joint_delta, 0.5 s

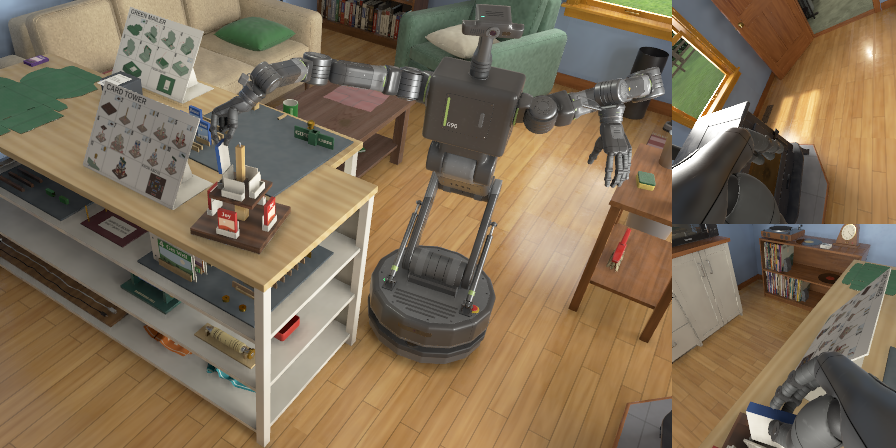R joints 113 61 -95 60 62 -73 99, 625 -605 271, 54 13 -83, 7 -99 -11, 8, tips 14 33 124, 23 55 125, 6 56 125, -11 43 56, -22 41 51. L joints 61 124 -25 135 98 -78 56, 277 428 292, 0 0 -100, -86 -50 0, 96, tips 15 12 123, 21 -106 124, 4 -106 125, -13 -107 122, -28 -104 102. Torso joints 233. Base. Camera 1966 259 1183, -75 -27 -60, -39 92 7

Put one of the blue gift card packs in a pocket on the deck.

R485506497514495508530492t501512496i499494498m500495498r500500500l501499501 B500500500
